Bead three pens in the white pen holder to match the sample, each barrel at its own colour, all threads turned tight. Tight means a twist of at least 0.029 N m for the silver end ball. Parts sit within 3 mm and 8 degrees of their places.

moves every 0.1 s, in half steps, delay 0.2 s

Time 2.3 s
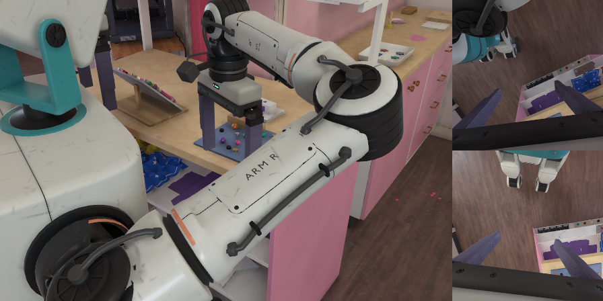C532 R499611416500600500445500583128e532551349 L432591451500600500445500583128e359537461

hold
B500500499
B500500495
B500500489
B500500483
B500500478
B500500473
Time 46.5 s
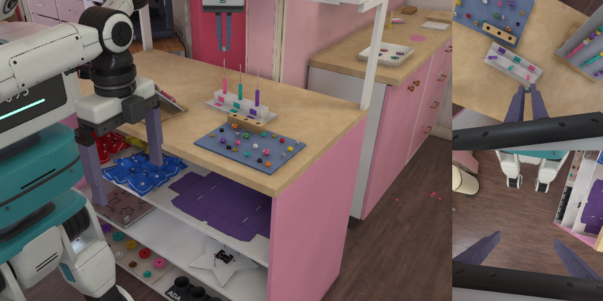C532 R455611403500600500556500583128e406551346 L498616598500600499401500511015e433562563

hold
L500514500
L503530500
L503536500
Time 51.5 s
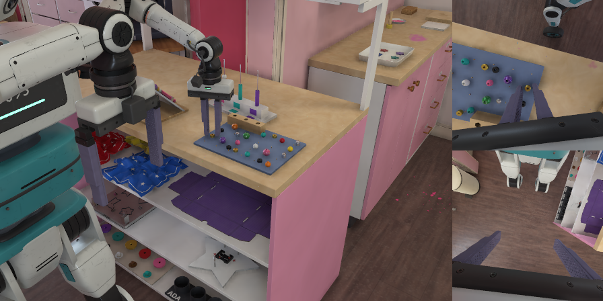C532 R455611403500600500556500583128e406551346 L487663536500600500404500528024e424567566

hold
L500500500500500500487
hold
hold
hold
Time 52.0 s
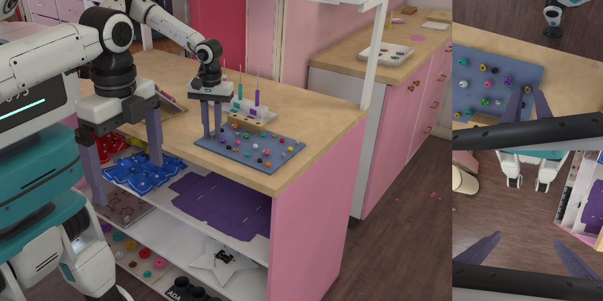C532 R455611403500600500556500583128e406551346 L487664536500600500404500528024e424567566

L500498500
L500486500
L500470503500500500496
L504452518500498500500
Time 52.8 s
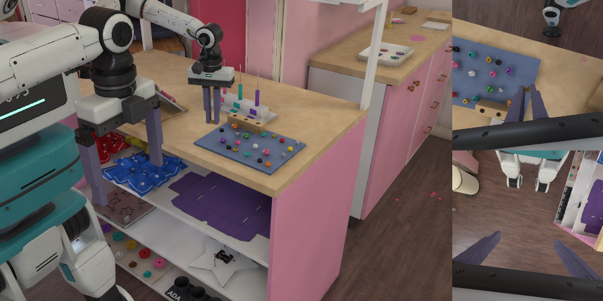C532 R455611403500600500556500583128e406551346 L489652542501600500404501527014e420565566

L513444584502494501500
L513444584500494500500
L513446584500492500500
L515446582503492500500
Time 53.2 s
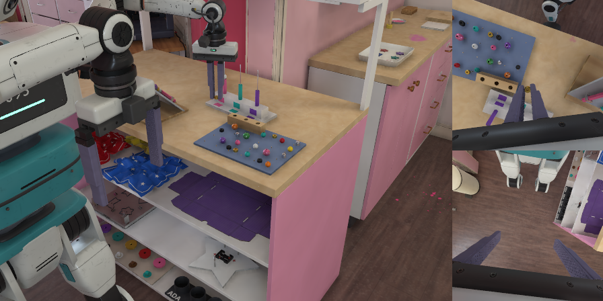C532 R455611403500600500556500583128e406551346 L491640560500600500402500521014e417564566

L515446582503494500500e518498499
L513446584503494500500e528500499
L513446584500494500500
L513446581502494501500
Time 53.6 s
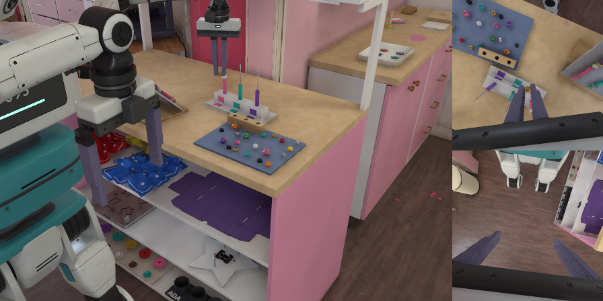C532 R455611403500600500556500583128e406551346 L495627578500600499401500516014e420563565

L514450574503494500500
L510464556503494500500
L506478535
L504490518
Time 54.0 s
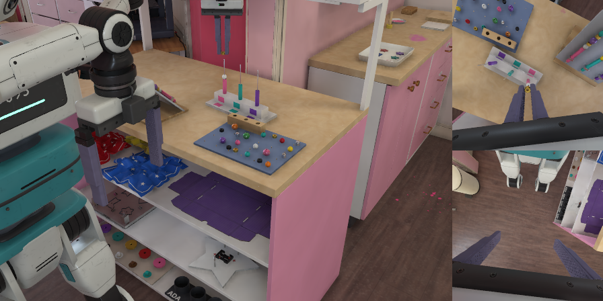C532 R455611403500600500556500583128e406551346 L497616595500600499401500512014e429562564

hold
hold
hold
L500514500
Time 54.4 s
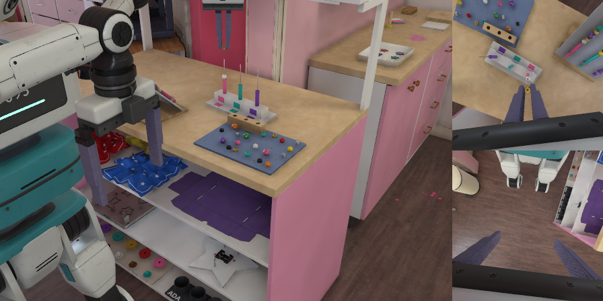C532 R455611403500600500556500583128e406551346 L498614598500600500401500511014e433561563

L500528500
L502536501
L500538500
L500536500
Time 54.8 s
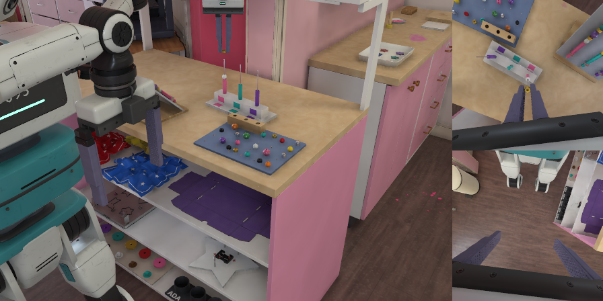C532 R455611403500600500556500583128e406551346 L498618598500600500401500511014e432562564

L500536500
L500548500
L500562500
L500554500
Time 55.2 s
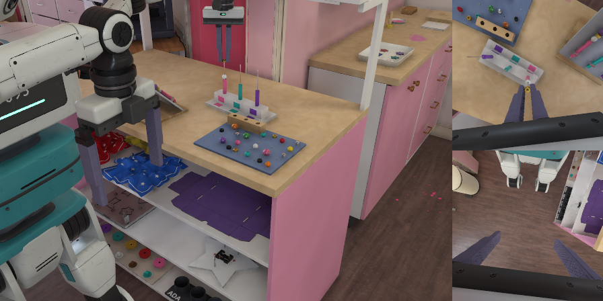C532 R455611403500600500556500583128e406551346 L498627598500600500401500511014e431564564

L500536500e495516504
L500518500
hold
hold
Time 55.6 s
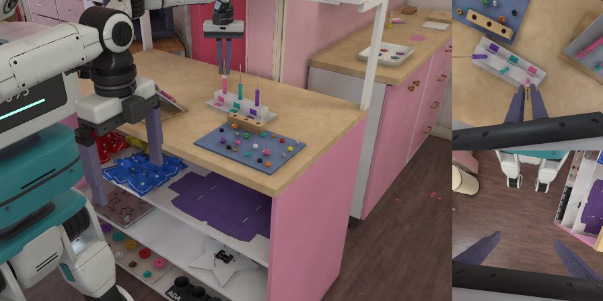C532 R455611403500600500556500583128e406551346 L498637598500600500401500511014e430568565

hold
L500500500500500500516
hold
hold
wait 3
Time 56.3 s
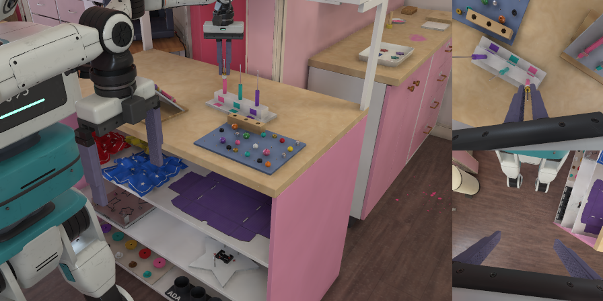C532 R455611403500600500556500583128e406551346 L498637598500600500401500511018e430568565

L499500492
L497498478
L496494456
L496490431
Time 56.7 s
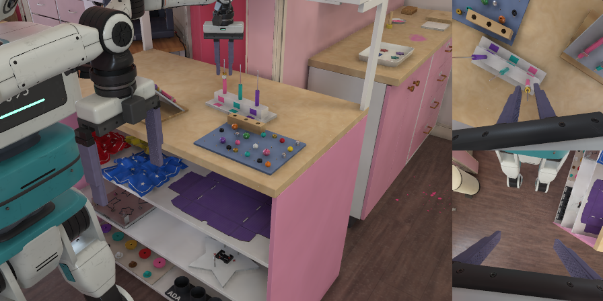C532 R455611403500600500556500583128e406551346 L498637597500600500401500511030e430568565

L496494411
L498512402
L497528399e486504502
L499536400
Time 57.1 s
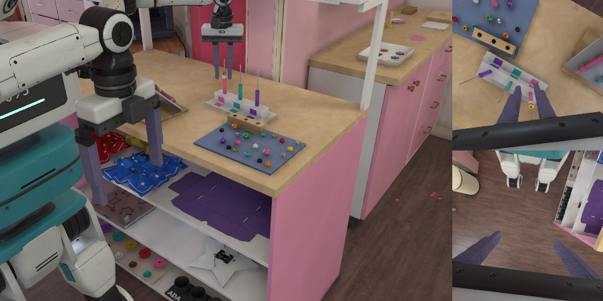C532 R455611403500600500556500583128e406551346 L497636583500600501401500511030e424565566

L501538402
L498538402
L498538402
L498538402e526510500
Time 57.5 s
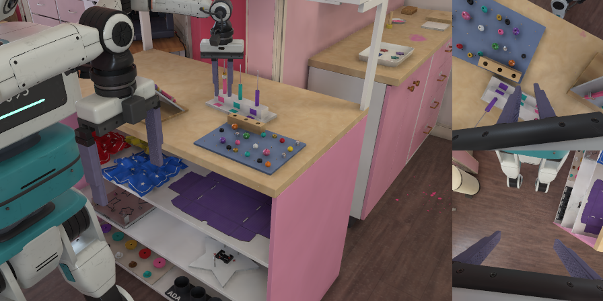C532 R455611403500600500556500583128e406551346 L496643562500600501401500511030e422565566

L499536403e531514499
L500536406
L500530419
L500522442
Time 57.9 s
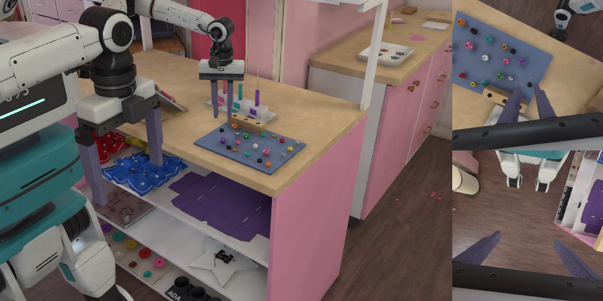C532 R455611403500600500556500583128e406551346 L496651540500600501401500511030e427567565

L500512467
L498504486
hold
hold
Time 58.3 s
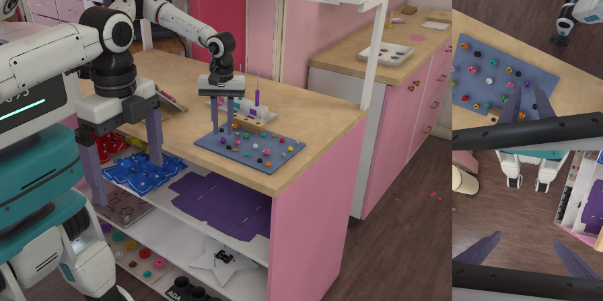C532 R455611403500600500556500583128e406551346 L496656527500600500401500510030e434568564

hold
L502514501
L500526500
L500530500
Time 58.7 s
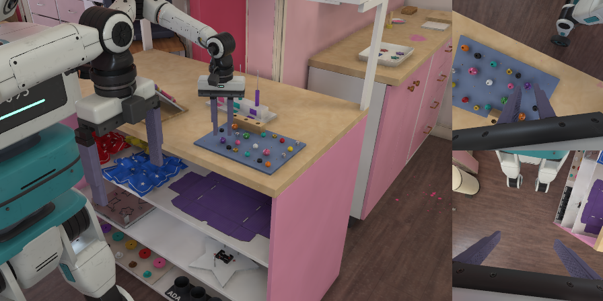C532 R455611403500600500556500583128e406551346 L496657526500600500401500511030e434568564

L500528500
L500518500
hold
hold
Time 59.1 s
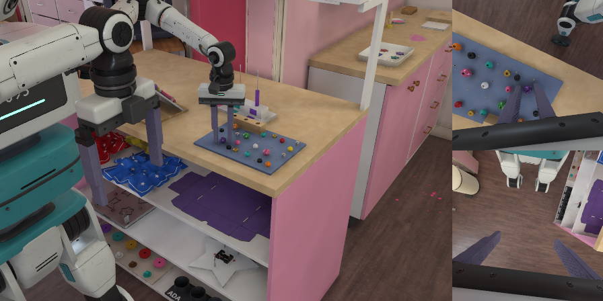C532 R455611403500600500556500583128e406551346 L496663526500600500401500511030e436568564

hold
L500500500500500500486
hold
hold
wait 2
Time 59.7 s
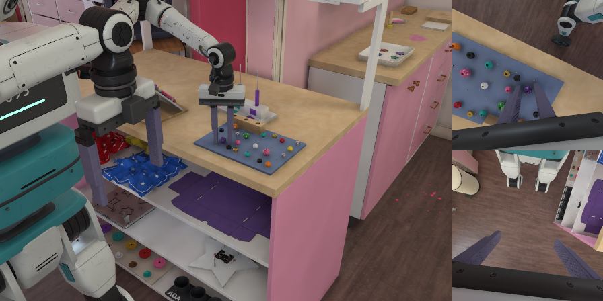C532 R455611403500600500556500583128e406551346 L496663527500600500401500511027e436569564

hold
L500490500
L500474500
L500458513
L501448534e467494507
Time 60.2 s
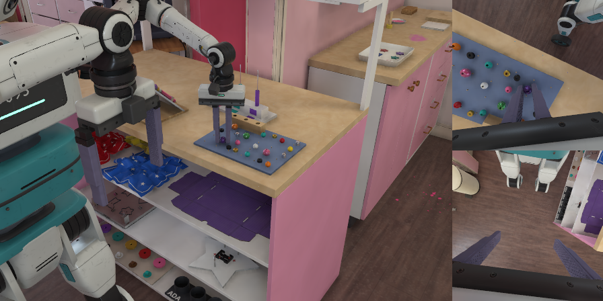C532 R455611403500600500556500583128e406551346 L496662527500600500401500511020e436568564

L502444560e462496506
L501444580e458492505
L502446592e462492503
L502446595
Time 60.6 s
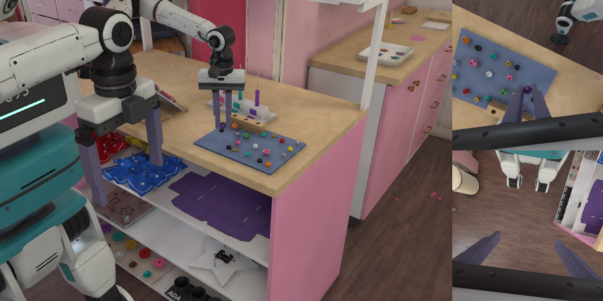C532 R455611403500600500556500583128e406551346 L496652534500600500401500511020e430567565

L503446594
L503446594
L502446595
L502446595
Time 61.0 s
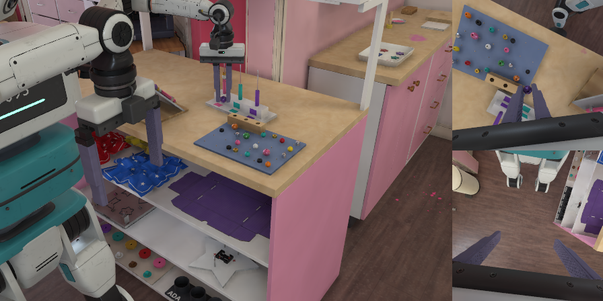C532 R455611403500600500556500583128e406551346 L497640554500600499401500511020e423565566

L503446594e508500499
L503446594
L503448594
L504448592
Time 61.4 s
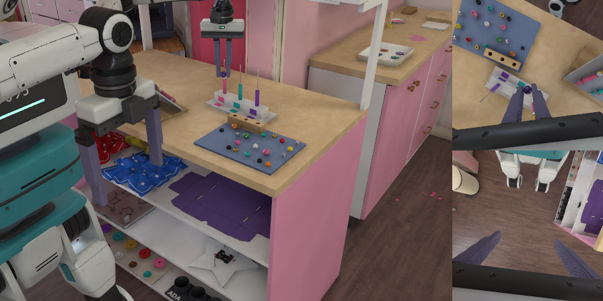C532 R455611403500600500556500583128e406551346 L497627575500600499401500511020e423564565

L503456578
L501472554
L502484530
L501494511
